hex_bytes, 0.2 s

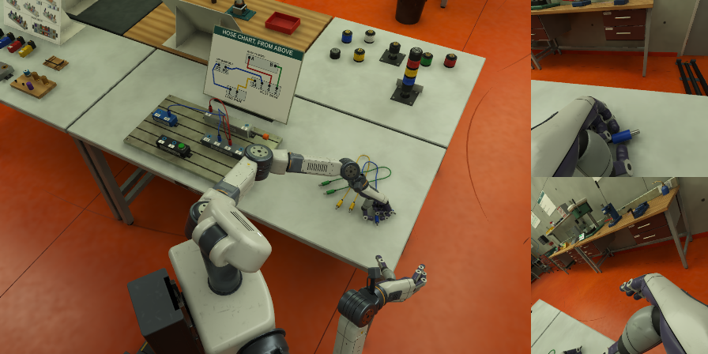R 329 1165 602, 22 38 90, 96 5 -27, 96, tips 15 -12 123, 21 106 124, 4 106 125, -13 107 122, -28 104 102. L 343 1403 897, 0 86 -52, -100 0 -1, 11, tips 17 -28 106, 18 -65 108, 7 -43 74, -10 -40 66, -22 -39 60. Base. Camera 1400, -3 78 62, 100 4 0

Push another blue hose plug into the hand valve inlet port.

800800800800800800000800800800800800800800800800800800800800800800800800800800800800F3F800800800800800800800800800800800800800800800800800800
